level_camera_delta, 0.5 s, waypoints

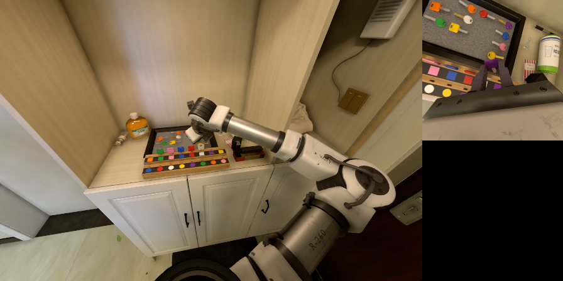R -44 355 481, -10 80 59, 75 -33 57, 26. Base. Head -12 38. Camera 457, 0 61 79, 100 0 0

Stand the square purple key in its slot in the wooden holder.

R532500485520524530474 B500500500 E500500
